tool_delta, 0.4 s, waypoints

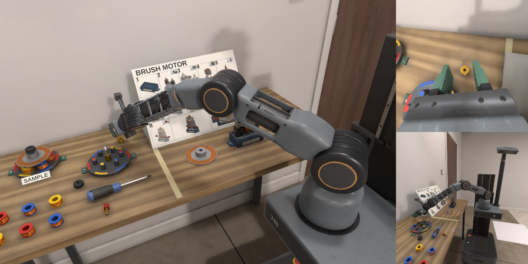R -332 564 895, -55 59 59, 73 0 69, 43. Base. Camera 634, -3 56 83, 100 6 0

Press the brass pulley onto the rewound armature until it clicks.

R493501516500500500500 B500500500
